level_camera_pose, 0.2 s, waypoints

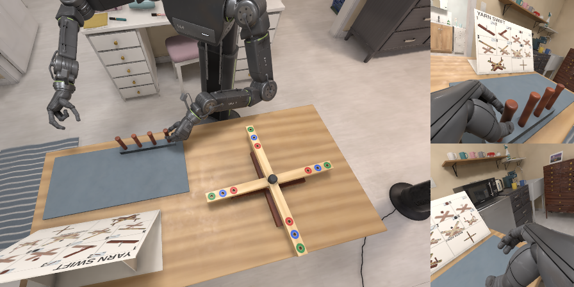R -518 595 411, 51 58 -64, -79 0 -62, 44, tips 12 11 104, 20 68 105, 5 68 105, -8 34 55, -17 33 50. L -185 685 418, -81 58 5, 7 0 100, 4, tips 13 -27 104, 13 -50 105, 5 -37 61, -8 -34 54, -18 -33 49. Base. Camera 767, 1 88 48, 100 -1 0
R370649353551558436421500438044t500500500i500500500m500500500r500500500l500500500 L454671354419558505507500600004t500500500i500500500m500500500r500500500l500500500 B500500500

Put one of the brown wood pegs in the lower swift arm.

Rt500501500r500500499 L454670354419558505507500600000t501487496i502512496m500500497r500500498l501500498
